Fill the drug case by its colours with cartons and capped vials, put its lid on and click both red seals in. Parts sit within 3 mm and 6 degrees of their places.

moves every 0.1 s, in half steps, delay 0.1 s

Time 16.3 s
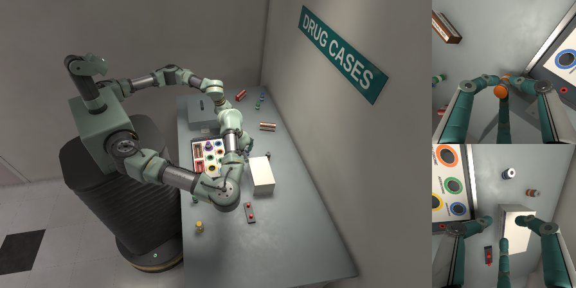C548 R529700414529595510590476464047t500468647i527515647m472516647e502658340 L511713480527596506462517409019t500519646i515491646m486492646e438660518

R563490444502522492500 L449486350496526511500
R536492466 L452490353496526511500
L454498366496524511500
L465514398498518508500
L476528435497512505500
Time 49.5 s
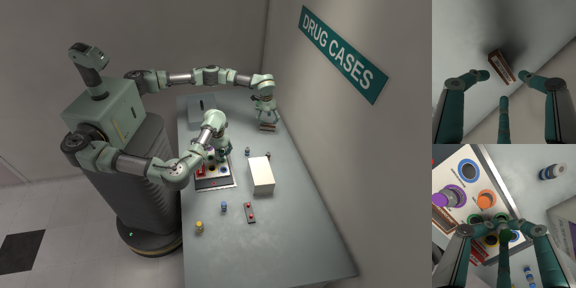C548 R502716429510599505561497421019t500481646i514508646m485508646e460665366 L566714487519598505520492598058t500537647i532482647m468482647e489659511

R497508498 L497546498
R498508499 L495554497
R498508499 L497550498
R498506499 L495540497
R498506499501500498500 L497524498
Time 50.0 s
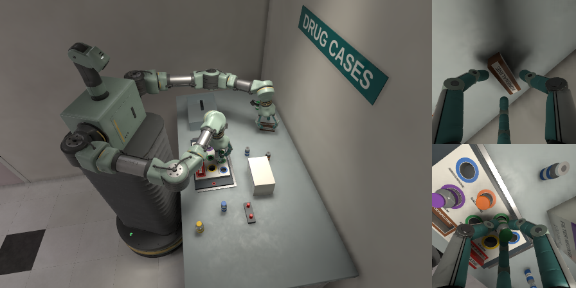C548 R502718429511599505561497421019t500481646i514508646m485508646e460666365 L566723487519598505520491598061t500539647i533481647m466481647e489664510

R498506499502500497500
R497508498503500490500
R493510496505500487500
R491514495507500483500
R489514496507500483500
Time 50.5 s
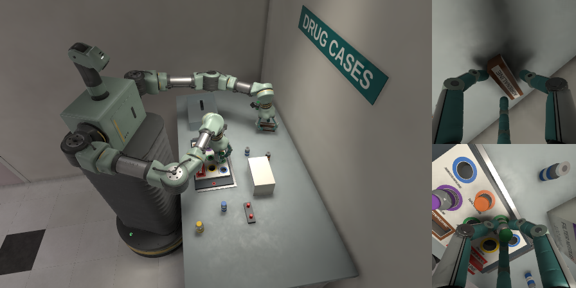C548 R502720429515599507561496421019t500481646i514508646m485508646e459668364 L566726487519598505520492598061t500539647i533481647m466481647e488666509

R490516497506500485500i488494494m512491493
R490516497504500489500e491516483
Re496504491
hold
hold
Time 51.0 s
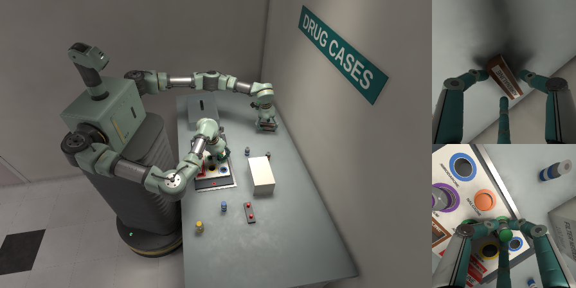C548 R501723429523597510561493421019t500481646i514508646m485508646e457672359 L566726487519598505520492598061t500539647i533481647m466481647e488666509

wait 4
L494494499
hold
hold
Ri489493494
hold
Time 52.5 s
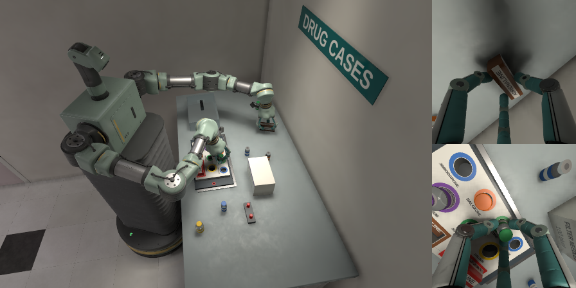C548 R501723429524597510561493421022t500480647i515509647m483509647e457672359 L566726487519598505520491598041t500528647i525485647m475485647e488666509

R498494499t500492500i508504500m492504500 Lt500491497i490506496m510506496
R497480498i508505500m492505500 L494496499t500491497i490506496m510506496
R497458498 Lt500491497i492506497
R497426494t500498500
R497402485499500497500i502501500m499501500
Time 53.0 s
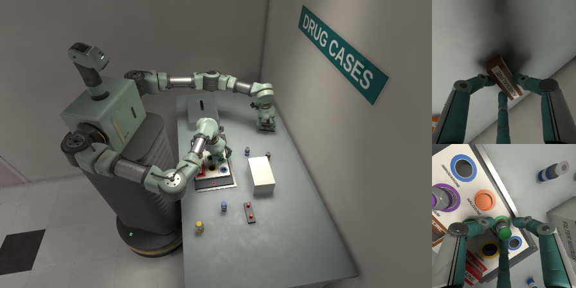C548 R501721429523597510561493421039t500472646i523514646m475514647e458670359 L566726487519598505520492598031t500526646i518487645m482487644e488666510

R497400454498500496500
R496414421494502494500e482446440 L494492499
R496446389492504493500 L492474498
R496472368492504490500 L485454494502504501500
R498492357490504489500 L459436483501512503500
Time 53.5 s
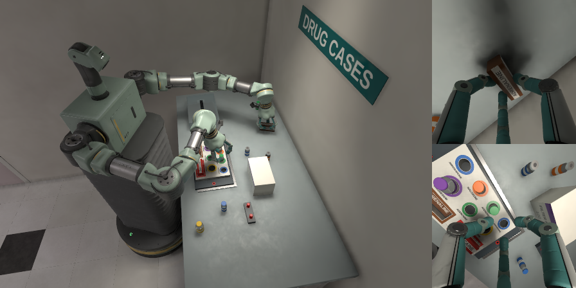C548 R501705419526596508560490421042t500471646i525515646m475515646e456659351 L566726487519598505520492598030t500526646i517487644m482487644e488665510

R497502355490504489500 L429430470501524505500
R496504356489504491500 L396436460501534510500e484480567
R495504355489504491500 L375448452500542512500
R495506355490504489500 L362460447499548513500
R496508356490504489500e426512417 L359464445499550513500
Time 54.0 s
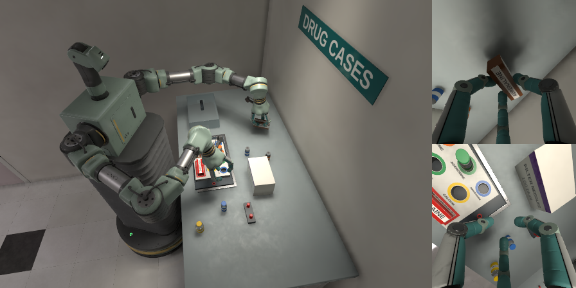C548 R501705392532595501557481420042t500471646i525515646m475515646e445657332 L554715482516599503535492593030t500526646i517487644m482487644e486661521

R498520369490504489500e430522429 L357466444499550513500
R498534390 L356466441497550512500
R498544425494502494500 L356468441497550512500
R497544459 L357468444496552511500
R497532485 L357468444496552511500
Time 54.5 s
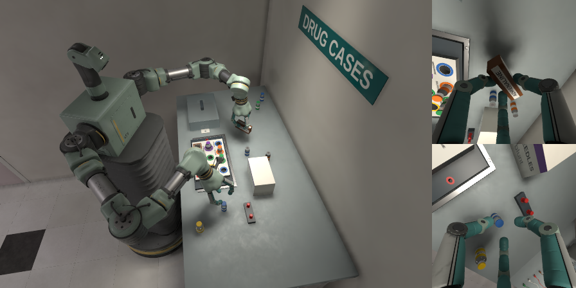C548 R501709368538592495554474420042t500471646i525515646m475515646e432660319 L527708470509600498563496578030t500526646i517487644m482487644e483658530

L359468445494552510500
R497506501 L359466445495550509500
L359466445493550508500
L357468444493550508500
L360472443492550509500
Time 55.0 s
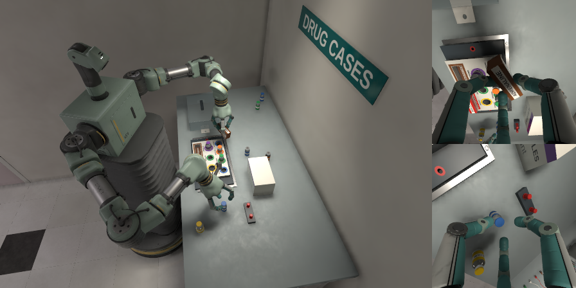C548 R501714366539592494554473420042t500471646i525515646m475515646e431663318 L504703461503600493583501555030t500526646i517487644m482487644e482657531

L361490444490550508500
L366514447491548507500
L388550457492540505500
L417576467494530503500
L448582481495518504500
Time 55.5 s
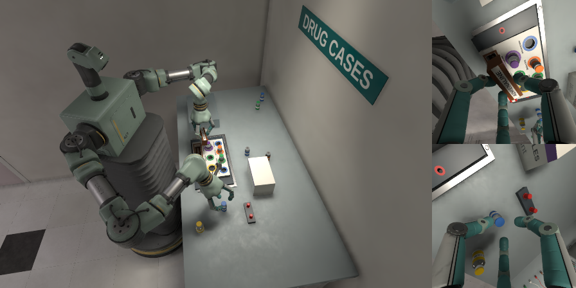C548 R501714366539592494554473420042t500471646i525515646m475515646e431663318 L478701450496599489596507525030t500526646i517487644m482487644e485660523

L471570490
L486544496
L493522500
hold
hold
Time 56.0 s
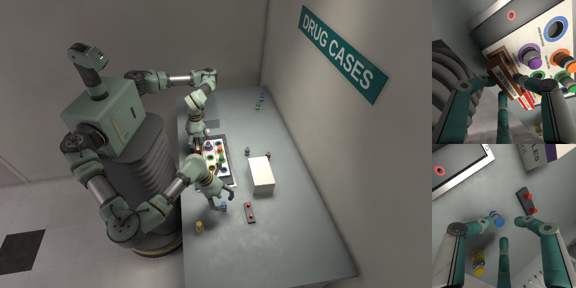C548 R501714366539592494554473420042t500471646i525515646m475515646e431663318 L469715446492599487598510515030t500526646i517487644m482487644e485669522

hold
hold
hold
hold
R499498502 L501500503
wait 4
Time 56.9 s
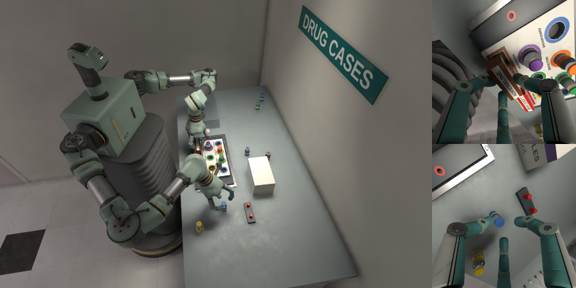C548 R501714367539592494554473420042t500471646i525515646m475515646e431663318 L469715447492599487598510515030t500526646i517487644m482487644e484670522

R499514502 L500502500502500497500
R499530502 L503504499503500495500
R498548503 L503508499
R499556502 L501508498
R498552503 L500508500
R499542502
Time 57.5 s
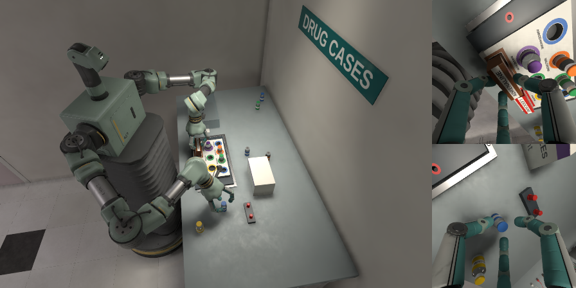C548 R502720367538592494554473420042t500471646i525515646m475515646e431667319 L470717446494599488599507515030t500526646i517487644m482487644e485670521

L501504498
R497512501 L504502498
hold
L502500497
L498502499501500498500
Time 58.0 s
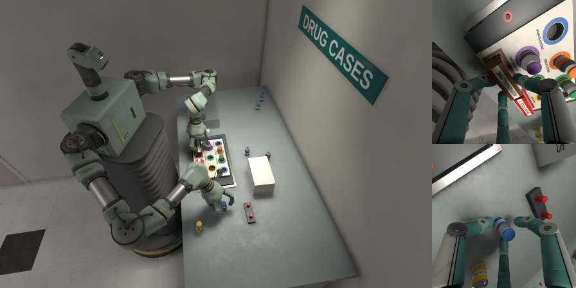C548 R502726367539592494554473420042t500471646i525515646m475515646e431670319 L471718446494599488599507515030t500526646i517487644m482487644e485670521

L496506500500500496500
L492510502498500487500
L489514503497500482500
L486516504495500476500
L485516505495500476500
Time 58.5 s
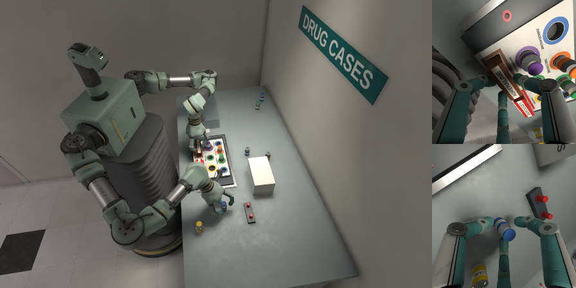C548 R502726367539592494554473420042t500471646i525515646m475515646e431670319 L470720446499599488599503515030t500526646i517487644m483487644e485671521

L488516505496500479500
L491514504496500484500
L493510500
hold
hold
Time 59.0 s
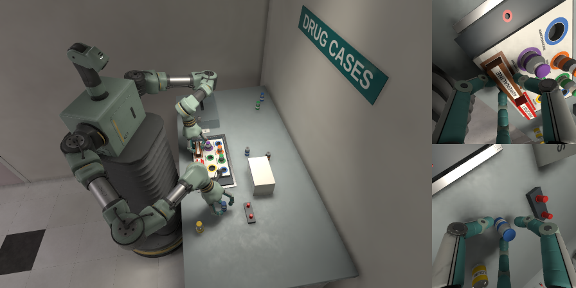C548 R502726367539592494554473420042t500471646i525515646m475515646e431670319 L469723446512598485598491515030t500526646i517487644m483487644e484672521

L497498501
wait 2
R497498501t500504500i497498500m504498500 Lt500495498i498503499m502503499
R497500501 L499496502t500501500i499500500m501500500
Rt500504500i497498500m504498500 Lt500502500i501499500m499499500
Rt500504500i497498500m504498500 Lt500502500i503499500m497499500
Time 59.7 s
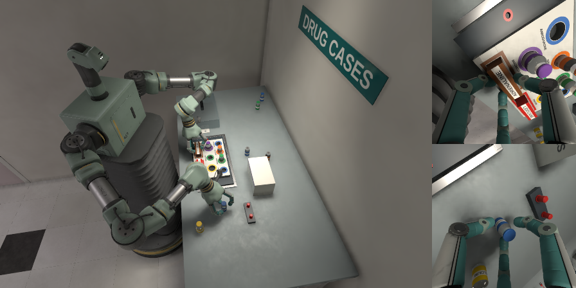C548 R502726367539592494554473420037t500474646i523514646m477513647e431670319 L469723446512598485598490515031t500527646i517486644m483487644e484673521

Rt500504500i497498500m504498500 Lt500503500i504498500m496498500
Rt500504500i497498500m504497500 L497494501t500503500m496498500
Rt500504500i497498500m504497500 L499478502t500502500i504498501m497499501
Rt500504500i497498500m504497500 L502454504500498500500i505499501m496499501
Rt500504500i497498500m504498500 L511420513501496498500i506500502m495500502
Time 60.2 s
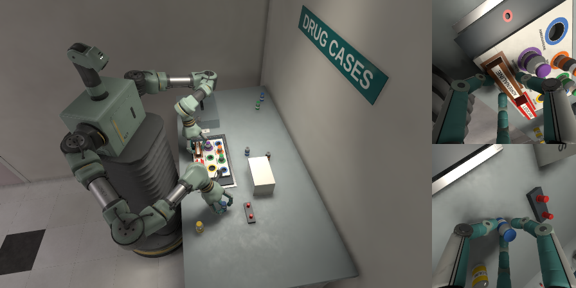C548 R502726367539592494554473420026t500480646i519511646m482510647e431670319 L469722446512598485598490515040t500531647i521484645m478484644e484672521

R499492502t500501500i500500501m501500500 L523396528503494499500i505500501
R499474506499498502500t500504498i495497498m506497497 L544390551504490498500t500501500m497500501
R500454516t500508496i489494494m511494494 L563402574504486498500i502500500
R501438549499492506500t500510495i486492492m514492492 L581430594505480496500
R503434585498486511500m513492493 L592458608505478496500m499500500
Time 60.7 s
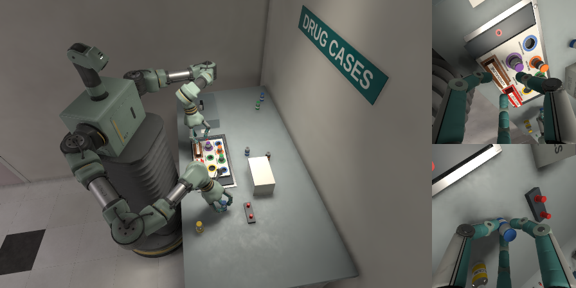C548 R502724367538592494554473421021t500482646i517510646m485509646e431668319 L475706452514598487597489520047t500532647i527484646m473484646e484660527

R505444621498478515500i489493495e578462573 L600482614505476496500
R506456643498476520500i489494495e587468593 L602496618506476494500
R505468654500472521500e592472612 L604502619506476494500
R506474656501472522500e584476617 L604504619505476491500
R506480652501472522500e577484622 L605504617505476491500
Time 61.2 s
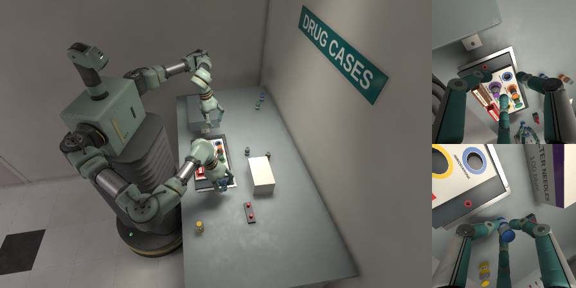C548 R503714388530595498566478428019t500483646i517510645m485508646e445661332 L493701473518598493593486533047t500532647i527484646m473484646e473655546

R505488642502474517500 L603504616505476491500
R502508608502480513500 L603504616505476491500
R499524569 L603504616505476491500
R498524531502494504500 L603504616505476491500
L602504615505476491500
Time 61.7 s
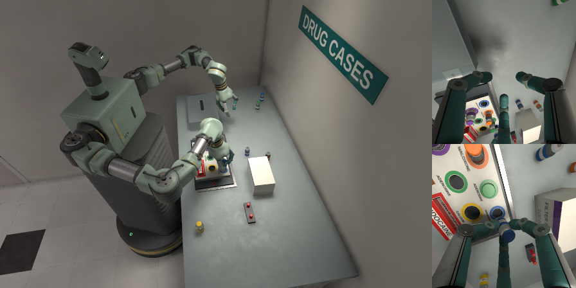C548 R504714413519598502578486439019t500483646i517510645m485508646e456659351 L514703496523597498586480547048t500532647i528484646m473484646e464655557

L602504615503476490500
L603504616503476490500
R497498501500500500500 L602504618504476489500
L602504618504476489500
L603504616503476488500
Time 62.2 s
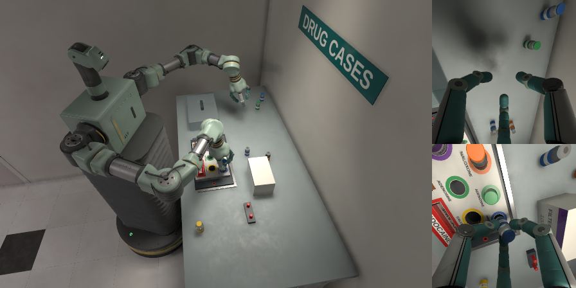C548 R504716415518598503579487440019t500483646i517510645m485508646e456661353 L534704519528596504577475559048t500532647i528484646m473484646e462655559

L603504616503476488500
L603504614503476488500
L603506614503476488500
L596516605503478488500
L586528595502480489500
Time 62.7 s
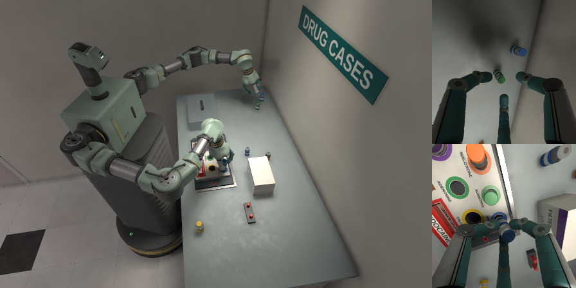C548 R504716415518598503579487440019t500483646i517510645m485508646e456661353 L555706541533594510565470570048t500532647i528484646m473484646e467657554

L560540568502486492500
L535544539
L513534517502496497500
hold
hold
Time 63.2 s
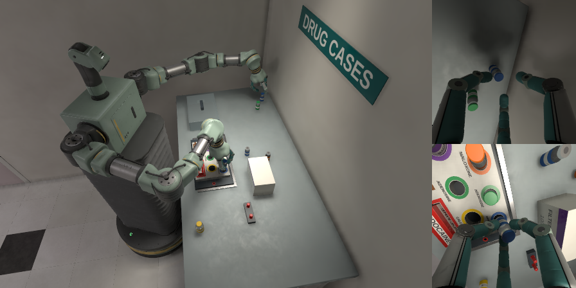C548 R504716415518598503579487440019t500483646i517510645m485508646e456661353 L567713555536592514557466575048t500532647i528484646m473484646e474660545

hold
hold
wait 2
R497498498 L496496495
L494494494
hold
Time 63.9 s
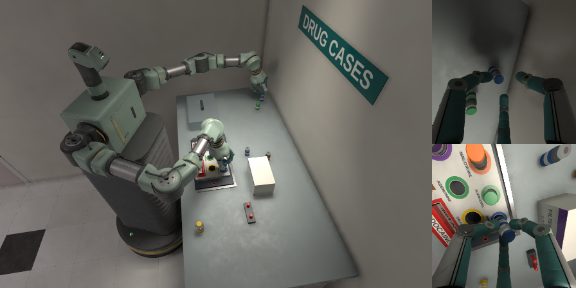C548 R504716415518598503579487440019t500483646i517510645m485508646e456661353 L567714555536592514556466575048t500532647i528484646m473484646e474661545

R498498496
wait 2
L495496497
hold
L495502497t500499500i499500500m501500500
R496500500501500503500 L495516497t500495499i495503499m505503499
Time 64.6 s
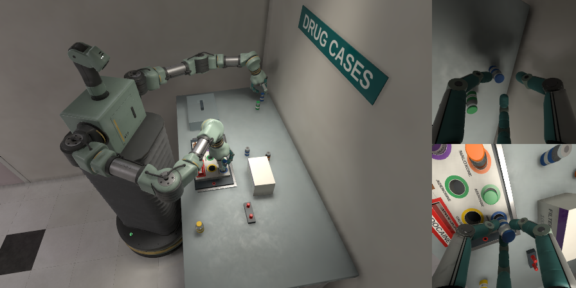C548 R504716414518598503579487440019t500483646i517510645m485508646e456661352 L567714554536592514556466575048t500532647i528484646m473484646e474660545

R496504500501500505500 L498534496t500499500i499500500m501500500
R496508500 L498548496t500495499i495503499m505503499
R496510500 L498554496t500499500i499501500m501500500
R498508499t500510495i490493495m512492493 L497546498t500500501i501500501m499500501
R498508499 L494534499t500502501m498499501
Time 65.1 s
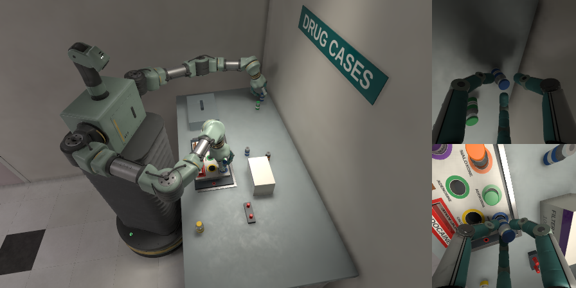C548 R503718415516599503579489440019t500483646i517510645m485508646e456662353 L567722554536592514556466575039t500528646i524486646m477486646e474664544

R498506499499500497500 L494518499
R498506499500500496500
R494508499502500489500
R492512498502500485500
R490514497502500480500
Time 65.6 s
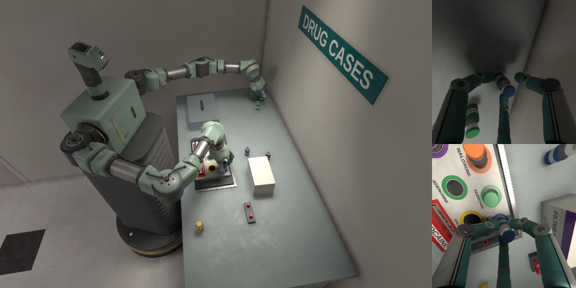C548 R504719415517598503579488440019t500483646i517509645m485508646e456663353 L567725554536592514556466575042t500530647i525485647m475486647e474666544

R489516496503500483500
R490516497502500485500
R491514499502500489500
hold
R496504500
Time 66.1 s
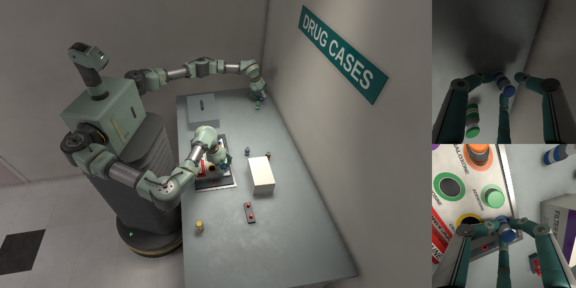C548 R503722414528596505577481440019t500483646i517509645m485508646e454667349 L567725554536592514556466575042t500530647i525485647m475486647e474666543

hold
hold
hold
Rt500506497i494496497m507495496 L495498497t500494500i495503500m504502500
R497496498t500501500i499499500m501499500
Rt500499500i501501500m499501500 L497498498t500494500i495503500m504502500
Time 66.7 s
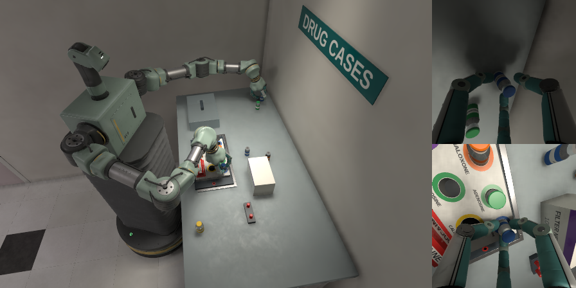C548 R502723415529596505577480440020t500482646i517509645m485508646e454668349 L567725554536592514556466575038t500527647i523487647m476486647e474666543

Rt500498500i502501500m498501500 Lt500494500i495503500m504503500
Rt500497500i503502500m497502500 Lt500494500i495503500m504503500
R498494499t500493500i506503500m493504500 Lt500494500i495503500m504503500
R498480496t500492500i506504500m493504500 Lt500494500i495503500m505502500
R497460494i504502501m494504500 L495496497t500499500i499500500m505502500
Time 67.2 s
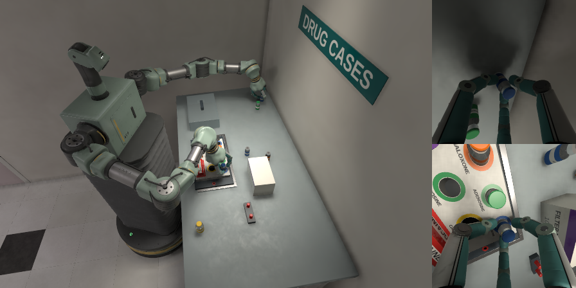C548 R502723414529596505577480440032t500476646i522512646m480511646e454667348 L567726554536592514556466575023t500518647i517490647m482490647e474666543

R491430481501504498500i502501501 Lt500496498i495503497m504502498
R485410463501508498500e491448472 L495494497t500492496i490506494m508505495
R476402435501516498500e476444446 L495476497t500491496i488507494m509506495
R467408411501520498500e463448429 L492450493i489506495
R458422390499526497500e451456418 L484416484500502500500
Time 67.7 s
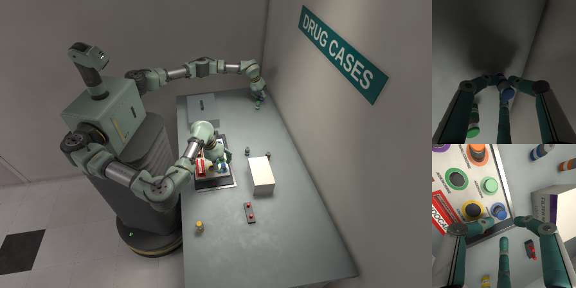C548 R501710408530595504574479436041t500472646i525514647m475514646e453660344 L567725554536592514556466575020t500517647i516491647m483491646e474666543

R455432379500528496500 L474392469501506503500i490506495
R454440373500530496500 L456392444500512504500m510505495
R454444373500528496500 L438404420500518507500
R455456379500528496500 L423436399501522510500
R458472390500526496500 L414464387501524510500
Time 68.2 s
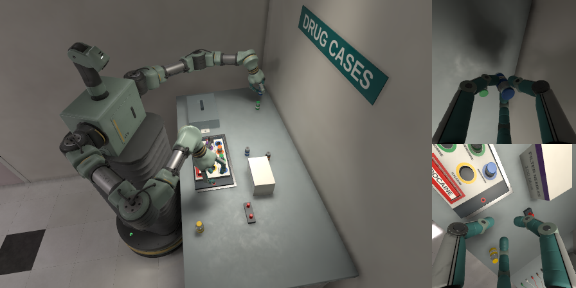C548 R494698388532595499562478425041t500472646i525514647m475514646e441652327 L562709547536593513560467573019t500516647i516491647m483491646e471658549

R468496416 L409486379501526510500t500491496i488507494m511506495
R480514447501512498500 L406498375501528510500t500490495i486508493m513507494
R489520475 L406504375500528512500t500489495i486508492m513507493
L406506375500528512500
L406508375500528512500
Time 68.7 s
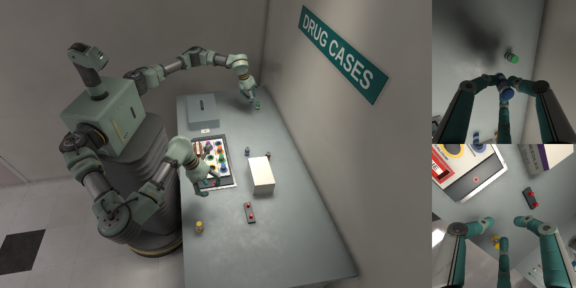C548 R488698373534594496552477418041t500472646i525514647m475514646e430652317 L544705522531595508575471560019t500516646i515491647m484491646e466656555

R497500498 L406506373498528511500
L406506373499528509500
L407506374499528509500
L407506374499528509500t500493497i490506495m509505496
L406506375498528511500
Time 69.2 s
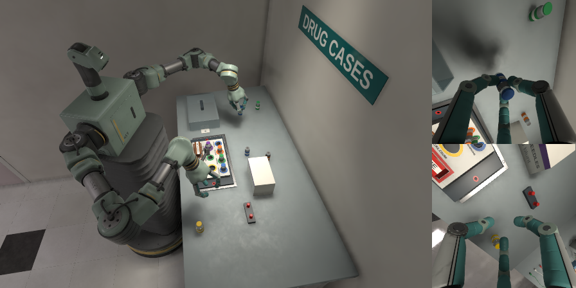C548 R488698372534594496552477418041t500472646i525514647m475514646e430652317 L527707498526596503586475545019t500516646i515491646m484491646e468657553

L406506375498528508500
L406506375498528508500t500493497
L406506375498530508500
L408508376498530508500
L411514383498528508500
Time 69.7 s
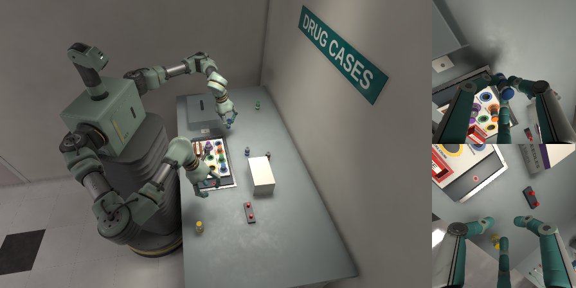C548 R488698372534594496552477418041t500472646i525514647m475514646e430652317 L510709474521598497594480528019t500516646i515491647m483491646e475658544

L418520394497524505500
L440530421497518505500
L461534452
L481530477
hold
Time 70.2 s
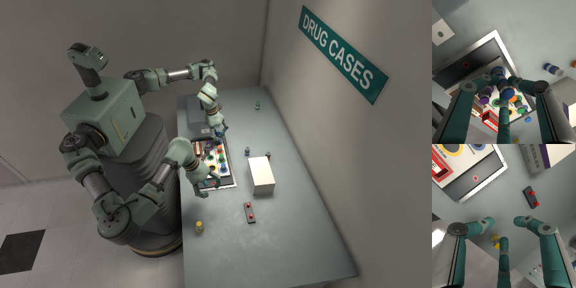C548 R488698372534594496552477418041t500472646i525514647m475514646e430652317 L498714458517598494597484516019t500516646i515491647m483491646e482662532

hold
hold
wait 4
L498498503
L500498504
hold
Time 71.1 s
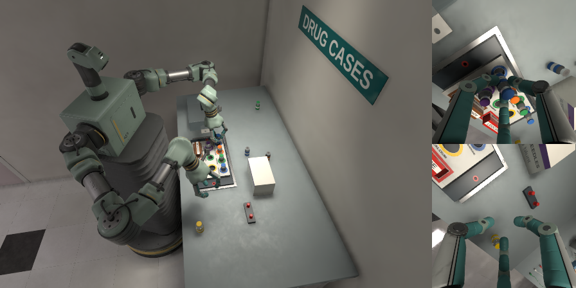C548 R488698372534594496552477418041t500472646i525514647m475514646e430652317 L497715457517598493598484515019t500516646i515491647m483491646e482664531

hold
hold
L500502500
L502506501503500499500
L502510501
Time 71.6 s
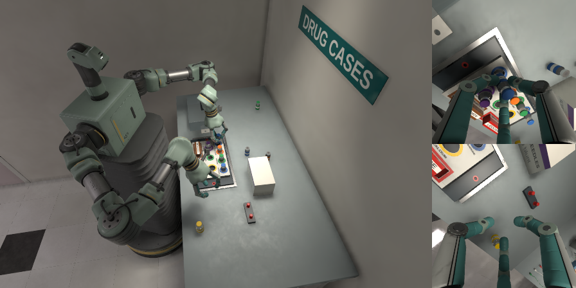C548 R488698372534594496552477418041t500472646i525514647m475514646e430652317 L497716457517598493598484515019t500516646i515491647m483491646e482664531

L502510501
L500508500m510505495
L500506500
L500506500498500499500
L500506500498500496500
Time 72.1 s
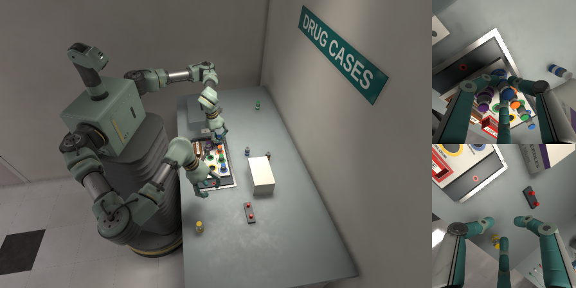C548 R488698372534594496552477418041t500472646i525514647m475514646e430652317 L498718458517598494598484515019t500516646i516491647m483491646e482665531

L497508501496500491500
L492510502496500486500
L491514504494500483500
L488516505493500484500
L491516504492500486500
